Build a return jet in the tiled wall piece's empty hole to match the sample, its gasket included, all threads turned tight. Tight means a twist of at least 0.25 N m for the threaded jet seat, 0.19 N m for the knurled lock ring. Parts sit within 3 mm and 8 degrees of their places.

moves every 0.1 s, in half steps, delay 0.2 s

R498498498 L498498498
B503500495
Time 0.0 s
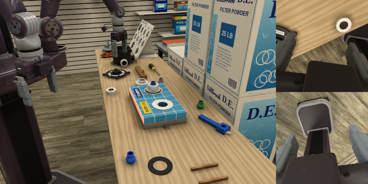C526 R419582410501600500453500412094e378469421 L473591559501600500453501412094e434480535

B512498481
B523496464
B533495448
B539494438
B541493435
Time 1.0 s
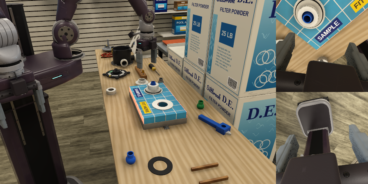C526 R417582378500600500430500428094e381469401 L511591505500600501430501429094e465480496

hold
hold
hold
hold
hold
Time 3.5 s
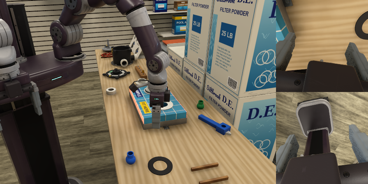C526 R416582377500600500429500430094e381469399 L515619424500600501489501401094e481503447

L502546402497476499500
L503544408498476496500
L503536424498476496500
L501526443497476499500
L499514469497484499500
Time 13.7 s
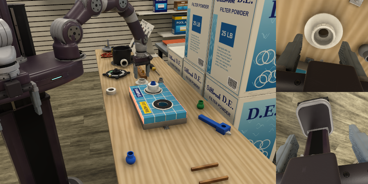C526 R416582377500600500429500430094e381469399 L503630565500600499593500538068e474518533

L498530505
L499528503
L500522500502500499500
L500516500
hold
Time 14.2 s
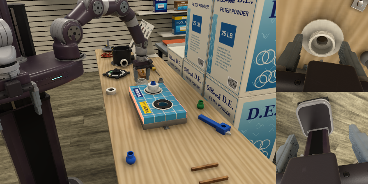C526 R416582377500600500429500430094e381469399 L504636567500600499593500538068e474524535

hold
hold
L499498498500500500460
L499498498500500500460
L499498498500500500460
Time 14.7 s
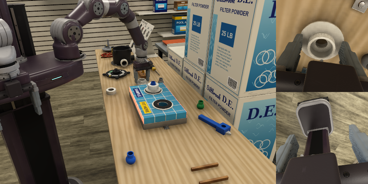C526 R416582377500600500429500430094e381469399 L504638567500600500593500538067e475525535

L497498499500500500490
L497498499500500500490
L499498498500500500490
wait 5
L498470496500490500500
L500442491500482500500
L505420475500478500500
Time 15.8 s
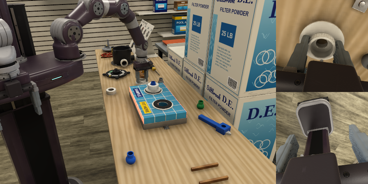C526 R416582377500600500429500430094e381469399 L504638566500600499592500538046e475526535

L508412455500478500500
L512414437500478500500
L518422423498478501500
L522434414499476503500
L521446407499476503500
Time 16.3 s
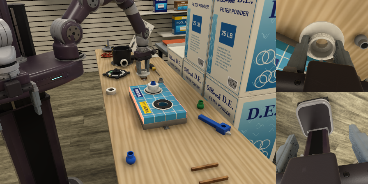C526 R416582377500600499429500430094e381469399 L506617556501600501583499556046e473508527

L523456402498478501500
L523462399497478499500
L522472396498478501500
L523480395498478501500
L525488394498478501500
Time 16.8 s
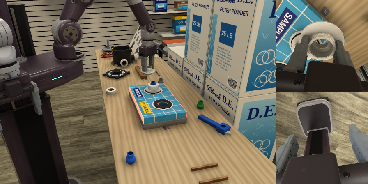C526 R416582377500600499429500430094e381469399 L513605532501600501570499572046e475494511

L524494392498478501500
L525504394499478498500
L523514395499478498500
L522524396497478499500
L523532399498478501500
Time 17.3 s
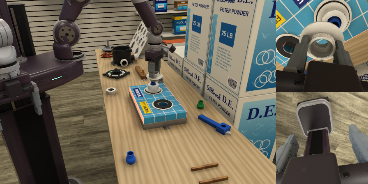C526 R416582377500600499429500430094e381469399 L519604504500600501554499584046e478491495

L523542406500476500500
L519548415499476498500
L512544433499478498500
L507536453499480498500
L503520476499486498500
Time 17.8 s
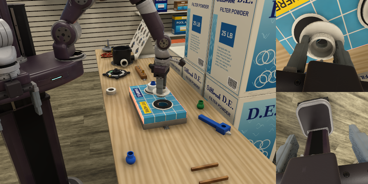C526 R416582377500600500429500430094e381469399 L525615480500600501535500594046e486498481

hold
hold
hold
hold
hold
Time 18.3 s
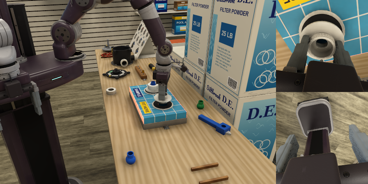C526 R416582377500600500429500430094e381469399 L526619476500600500527500596046e489502477

hold
L496496500
hold
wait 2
L498506501
L498514501
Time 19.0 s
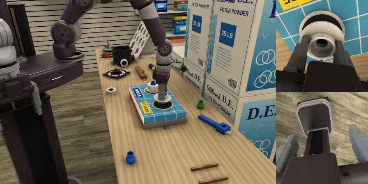C526 R416582377500600500429500430094e381469399 L526619476500600500528500596046e489502477

L498520501
L497518499
L497514499
L496510500500508500500
L498504501499546498500
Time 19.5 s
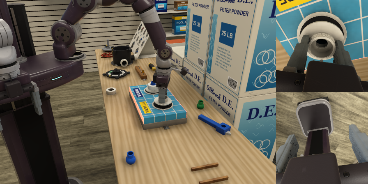C526 R416582377500600500429500430094e381469399 L527623476500600500528500596046e490505477

L498502501500588500500
L498502501498610501500
L498502501498616501500
L498502501498616501500
L498502501498614501500
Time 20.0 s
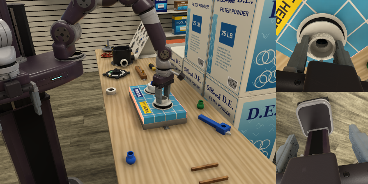C526 R416582377500600500429500430094e381469399 L526624476500600501579499561046e491506477

L498502501498616501500
L498502501498616501500
L498502501498614501500
L498502501498614501500
L498502501499616503500
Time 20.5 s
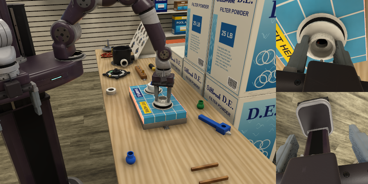C526 R416582377500600500429500430094e381469399 L526624476501600501593499463046e491506477

L498502501499616503500
L498502501499616503500
L498500501499614503500
L498500501498614501500
L498500501498616501500
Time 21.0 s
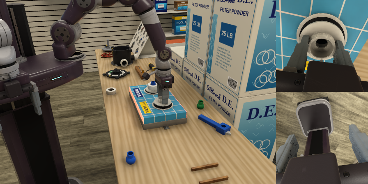C526 R416582377500600500429500430094e381469399 L526624476501600500515500401046e491507477

L498500501498616501500
L498500501498616501500
L498500501498614501500
L498500501498614501500
L498500501499614503500
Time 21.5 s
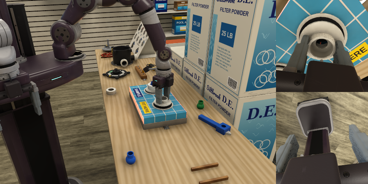C526 R416582377500600500429500430094e381469399 L526624476501600500422501438046e491507477

L498500501499614503500
L498500501499616503500
L498500501501616502500
L498500501500614500500
L498500501500614500500
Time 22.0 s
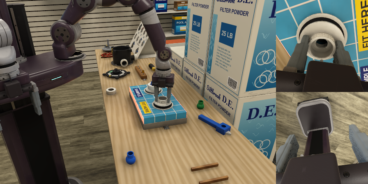C526 R416582377500600500429500430094e381469399 L526624476501600500407501536046e491507477

L498500501500614500500
L498498501500606500500
L498498501500566500500
L498498501500526500500
hold
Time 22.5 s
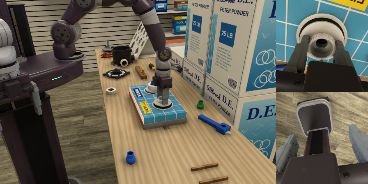C526 R416582377500600500429500430094e381469399 L526624476501600500478500598046e491507477

hold
L498498501500498500514
hold
hold
hold
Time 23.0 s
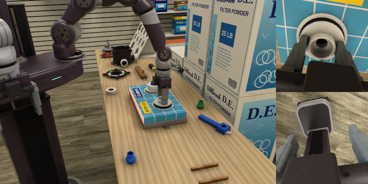C526 R416582377500600500429500430094e381469399 L526624476501600500483500599060e491507477

L497498499500494500500
L497498499500454500500
L497498499500412500500
L497498499500390500500
L497498499500386500500
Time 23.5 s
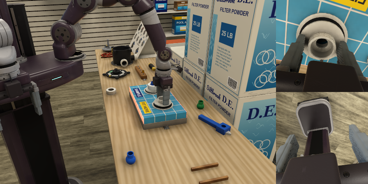C526 R416582377500600500429500430094e381469399 L526624476500600500462500592060e491507477

L496496502501384502500
L496496502503386501500
L497498499502386499500
L497498499502386499500
L497496499500384500500
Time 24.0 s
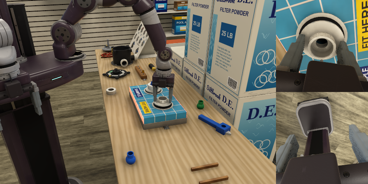C526 R416582377500600500429500430094e381469399 L526624476500600500401500514060e491507477

L498496501500386500500
L498498501500386500500
L497498499500386500500
L496498500500384500500
L496496500502384499500
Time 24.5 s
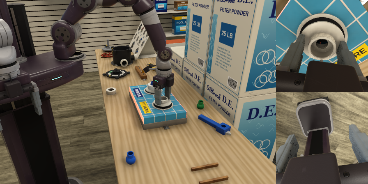C526 R416582377500600500429500430094e381469399 L527624476500600500439500421060e491507477

L498496501502386499500
L497498499500386500500
L496498500500386500500
L497498499500386500500
L498496501500386500500
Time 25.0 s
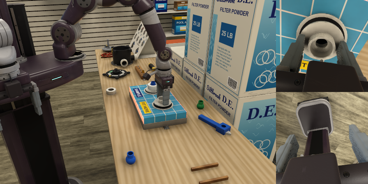C526 R416582377500600500429500430094e381469399 L526624476500600500538500408060e491507477

L498498501500386500500
L497498499502386499500
L497498499502386499500
L497496499500386500500
L496496502500386500500
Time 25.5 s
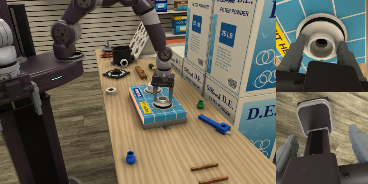C526 R416582377500600500429500430094e381469399 L526624476500600500599500486060e491507477

L496496502502384499500
Re498500501 L497498499502384499500e506496499
L497498499502386499500
L497498499500394500500
L497498499500432500500
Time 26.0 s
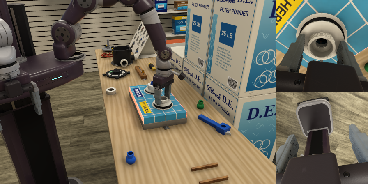C526 R416582377500600500429500430094e381469399 L526624476500600500561500579060e491507477

hold
hold
L496496500500500500460
L496496502500500500460
L498498501500500500460
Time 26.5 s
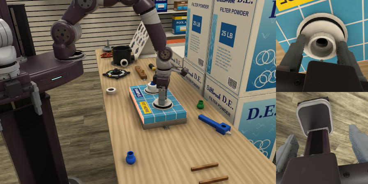C526 R416582377500600500429500430094e381469399 L526624476500600500525500597060e491506477

L498498501502500499490
L497498499500508500490
L497498499500548500490
L498498501499590498500
L498498501499610498500
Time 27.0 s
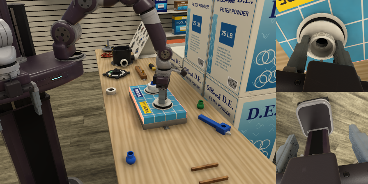C526 R416582377500600500429500430094e381469399 L526624476500600500530500595046e491506477

L498498501499614498500
L498498501500614500500
L498498501498614501500
L498498501498614501500
L498498501498614501500
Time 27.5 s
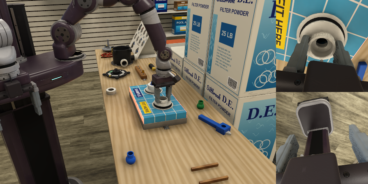C526 R416582377500600500429500430094e381469399 L526624476500600500597500526046e491506477

L498498501498614501500
L498498501498614501500
L498498501498614501500
L498498501500614500500
L498498501500614500500
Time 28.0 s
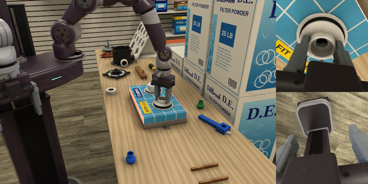C526 R416582377500600500429500430094e381469399 L526624476500600500571500430046e491506477

L498498501498614501500
L498498501497614499500
L498498501497616499500
L498498501497616499500
L498498501498614501500
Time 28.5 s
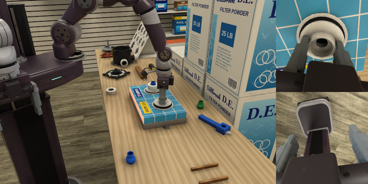C526 R416582377500600500429500430094e381469399 L526624476500600501475501403046e491507477

L497498499498614501500
L497498499498614501500
L497498499498614501500
L497498499499614503500
L497498499499614503500
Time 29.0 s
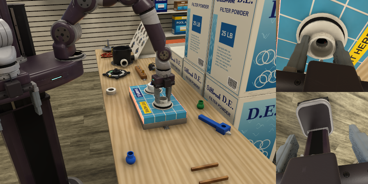C526 R416582377500600500429500430094e381469399 L526624476501600501404501473046e491506477

L497498499499614503500
L497498499499614503500
L497498499499614503500
L497496499501614502500
L497496499500608500500
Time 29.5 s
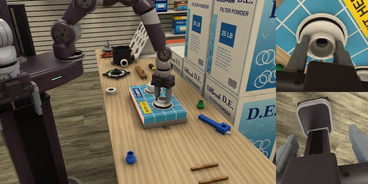C526 R416582377500600500429500430094e381469399 L526624476501600500428501570046e491507477

L497496499500568500500
L497496499500526500500
hold
hold
L497496499500500500514
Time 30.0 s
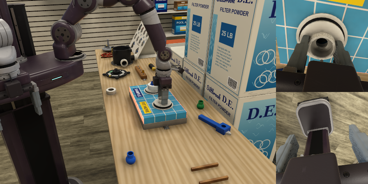C526 R416582377500600500429500430094e381469399 L526625476500600500482500598046e491507477

hold
hold
hold
L498498501500492500500
L496498502500454500500
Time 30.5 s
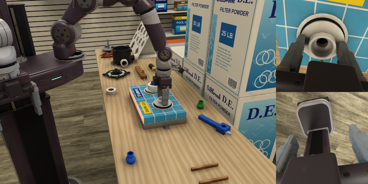C526 R416582377500600500429500430094e381469399 L526624476500600500482500598060e491507477

L496498502500412500500
L497498499502390499500
L497498499502386499500
L497498499500384500500
L498498501500384500500
